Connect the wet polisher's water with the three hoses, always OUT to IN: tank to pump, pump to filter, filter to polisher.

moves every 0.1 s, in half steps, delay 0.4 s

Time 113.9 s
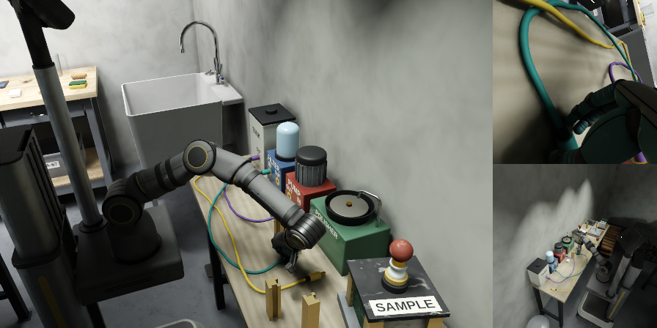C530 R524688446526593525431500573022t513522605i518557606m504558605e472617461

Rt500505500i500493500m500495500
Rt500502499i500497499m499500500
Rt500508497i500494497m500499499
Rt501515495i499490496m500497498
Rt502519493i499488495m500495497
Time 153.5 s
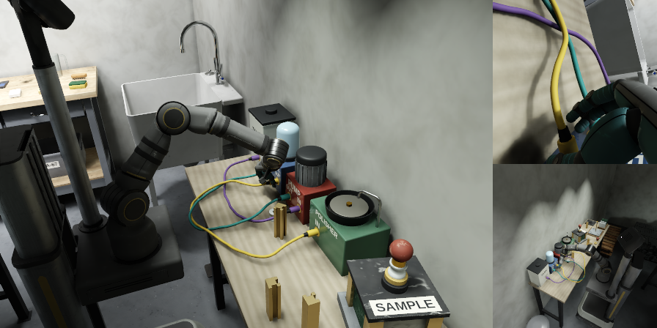C530 R515679527528594521441500580044t512511604i518568605m503566605e450601489

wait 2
R496488498
R490468495
R479446491500502500500
R465426486500506498500
R449416481502512496500
R430410477504522494500
R414412472504530494500
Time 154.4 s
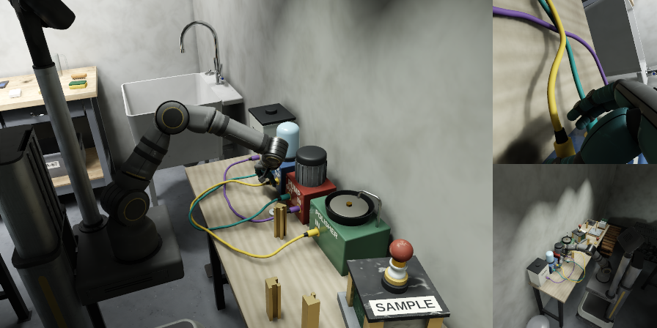C530 R513674526528594521441500581045t513510604i518568605m504568605e448599488

R404414468504536494500
R404422468504536494500
R414430470506532494500
R436446478504524494500
R463466486
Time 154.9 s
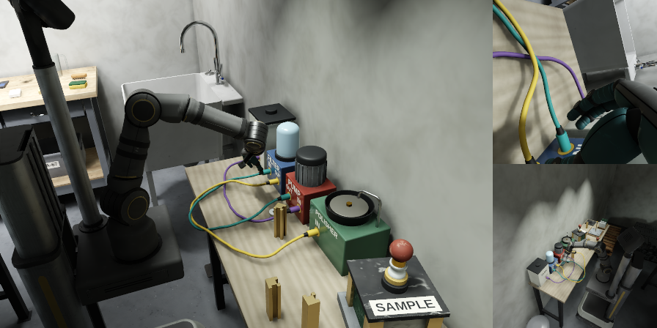C530 R501659522535592518453501588045t513510604i518568605m504568605e429586474

R483482493500508498500
R496494498
hold
hold
hold
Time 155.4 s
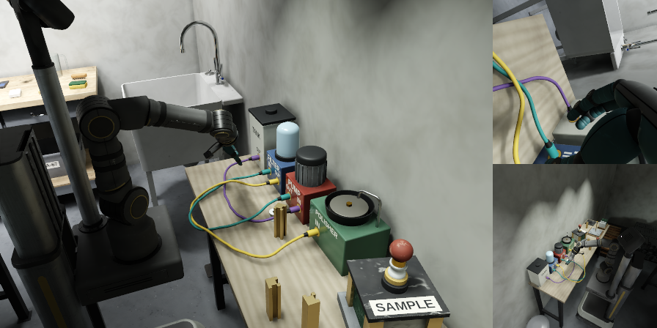C530 R489649518541590514468500595045t513510604i518568605m504568605e415584452

hold
hold
hold
hold
hold
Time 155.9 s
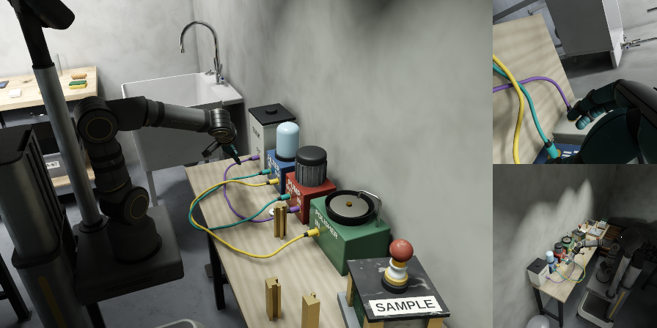C530 R489649518541590513468500595045t513510604i518568605m504568605e415584452

hold
hold
hold
hold
hold
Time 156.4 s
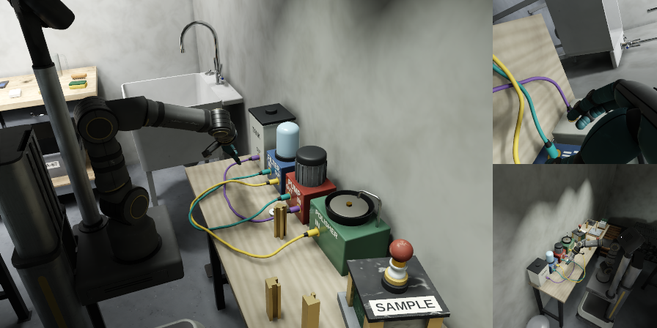C530 R489649518541590513468500595045t513510604i518568605m504568605e415584452

done
